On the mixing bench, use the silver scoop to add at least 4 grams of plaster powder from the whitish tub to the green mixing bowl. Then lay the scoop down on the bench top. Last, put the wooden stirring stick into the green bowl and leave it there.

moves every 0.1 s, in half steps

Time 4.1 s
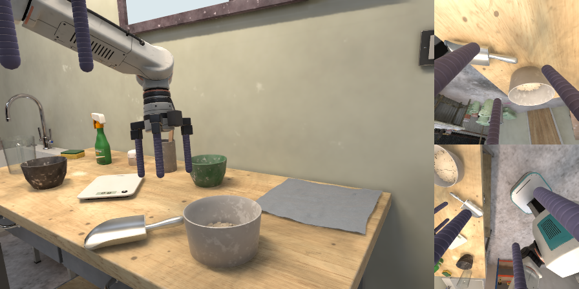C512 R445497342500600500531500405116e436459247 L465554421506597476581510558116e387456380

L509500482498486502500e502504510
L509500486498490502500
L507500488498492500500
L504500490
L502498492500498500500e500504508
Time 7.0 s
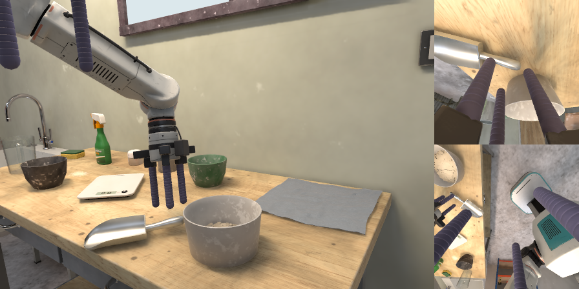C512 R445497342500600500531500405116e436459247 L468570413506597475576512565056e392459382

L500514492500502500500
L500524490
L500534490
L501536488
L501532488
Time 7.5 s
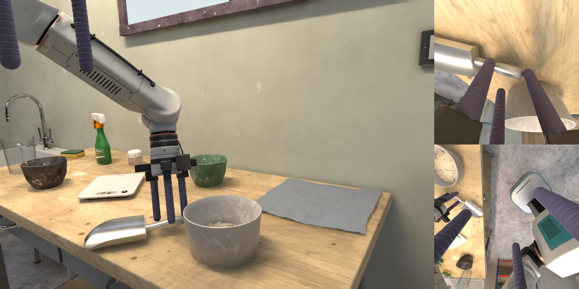C512 R445497342500600500531500405116e436459247 L468578411506597475576512564056e395461383

L500526490
L500518492
hold
hold
L500498498500500500460
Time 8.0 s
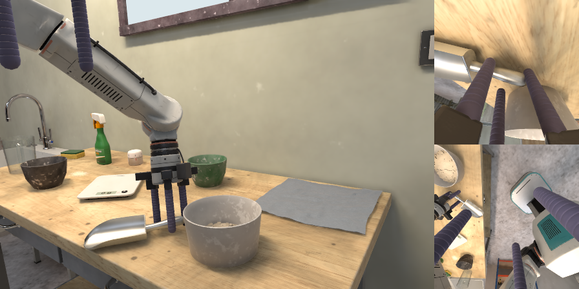C512 R445497342500600500531500405116e436459247 L469582410506597475576512564056e397462383

L498498498500500500460
L498498498500500498460
L498498498500500498460
L500498498500500500490
L500498498500500500490
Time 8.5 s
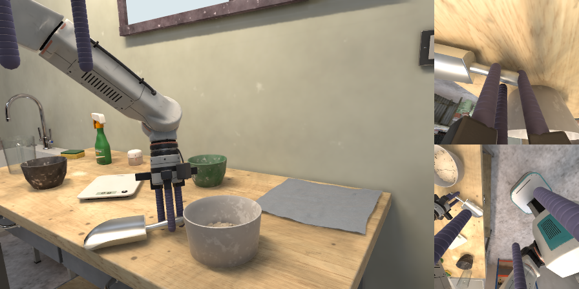C512 R445497342500600500531500405116e436459247 L469582410506596474576512564032e397462383

L500498498500500500490
hold
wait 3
L498486496
L498470496
L500446496502502498500
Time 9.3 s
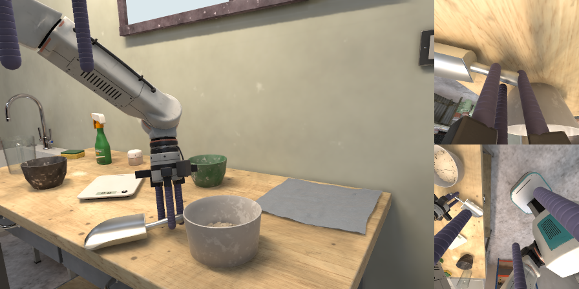C512 R445497342500600500531500405116e436459247 L469579410507596474576512564032e395461383

L504422494502502496500
L506404492502502494500
L510396490502504492500
L517396483501508488500
L529400473501512486500
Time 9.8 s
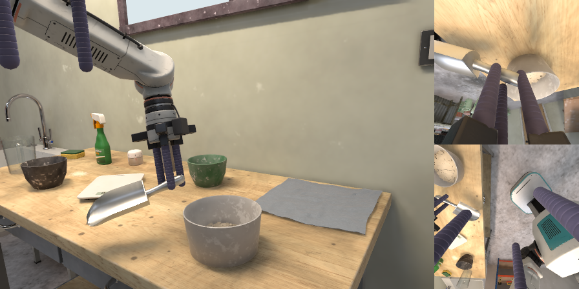C512 R445497341500600500531500405116e436459247 L471555408513596476579504561032e384453377

L546414460503518482500
L560434449503524480500
L563448443501528478500
L563458443499530478500
L559462445499528476500
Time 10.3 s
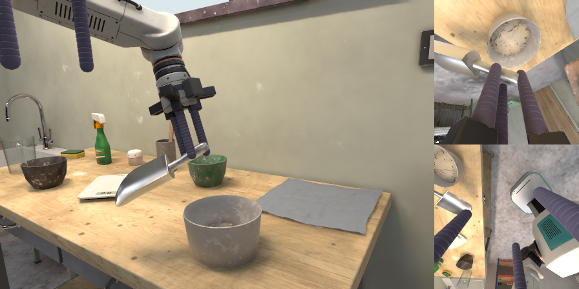C512 R445497341500600500531500405116e436459247 L487537395526593473590487541032e382452376

L553464445497528476500
L550462448497528476500
L548464452495528478500
L546466454493530478500
L542466458493530478500
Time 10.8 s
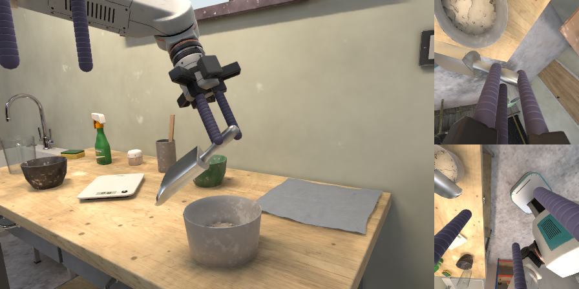C512 R445497341500600500531500405116e436459247 L501529382535586463594470518032e385455382

L538466460491528478500
L536468462491528478500
L535468468489528479500
L535470472487528481500
L533472476487528481500
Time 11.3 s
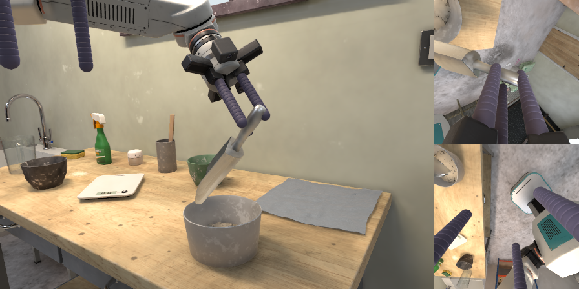C512 R445497341500600500531500405116e436459247 L513519372538573443587450495032e391462392

L529478481485528481500
L520492491483524479500
L508512500481518477500e516544547
L494530508479512477500e499538554
L485542515479506479500e487534557
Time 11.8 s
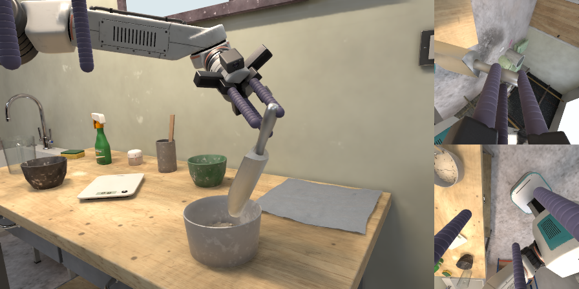C512 R445497341500600500531500405116e436459247 L517521371538554425572432488032e396473404

L483536513485502485500e488528545
L488526507492500492500
L494510498
hold
hold
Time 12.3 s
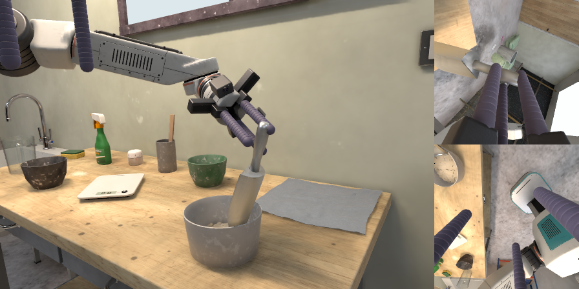C512 R445497342500600500531500405116e436459247 L515527373541545421567426493032e393477411

hold
L498498498
L498500498500500498500
L494504500502504498500
L488512503502508498500
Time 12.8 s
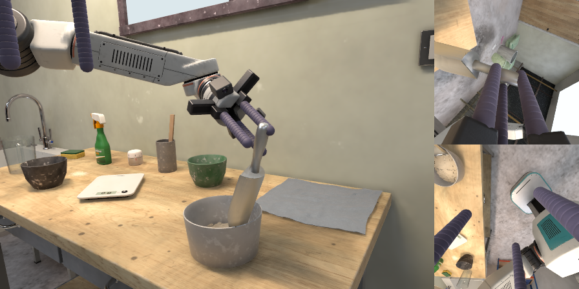C512 R445497342500600500531500405116e436459247 L515528373541545421566426492032e393477411

L480526509504512494500
L477536513506516494500
L482538509506512498500
L492534498506506502500
L500528490512502507500
